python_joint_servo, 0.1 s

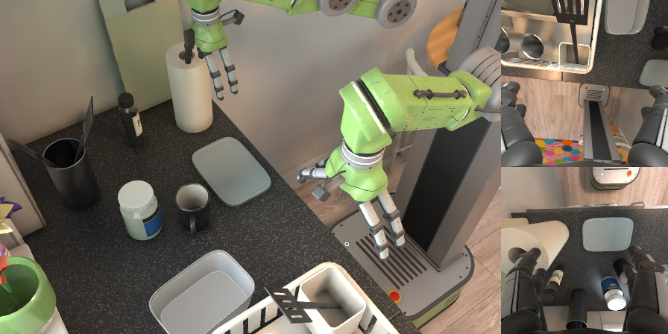R joints 13 15 87 13 116 153 13, 566 -306 252, 0 0 -100, 0 100 0, 126, tips 18 -74 147, 18 74 147, -18 74 147, -18 -74 147. L joints 1 32 84 2 107 163 -159, 596 202 324, 0 0 -100, 8 -100 0, 126, tips 18 96 131, 18 -96 133, -18 -96 133, -18 96 133. Torso joints 816. Camera 1007 531 1056, -35 -53 -77, -83 55 0
right.servo_j([0.223, 0.260, 1.512, 0.235, 2.021, 2.669, 0.228])
right.gripper.move(0.126)
right.move_thumb(0.018, -0.074, 0.147)
right.move_index(0.018, 0.074, 0.147)
right.move_middle(-0.018, 0.074, 0.147)
right.move_ring(-0.018, -0.074, 0.147)
left.servo_j([0.009, 0.567, 1.462, 0.027, 1.862, 2.844, -2.780])
left.gripper.move(0.126)
left.move_thumb(0.018, 0.096, 0.131)
left.move_index(0.018, -0.096, 0.133)
left.move_middle(-0.018, -0.096, 0.133)
left.move_ring(-0.018, 0.096, 0.133)
torso.move(0.816)

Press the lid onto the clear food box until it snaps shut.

right.servo_j([0.206, 0.057, 1.631, 0.324, 2.004, 2.689, 0.227])
left.servo_j([-0.073, 0.525, 1.440, 0.097, 1.832, 2.877, -2.554])
left.move_thumb(0.018, 0.090, 0.136)
left.move_index(0.018, -0.091, 0.136)
left.move_middle(-0.018, -0.091, 0.136)
left.move_ring(-0.018, 0.091, 0.136)
torso.move(0.815)
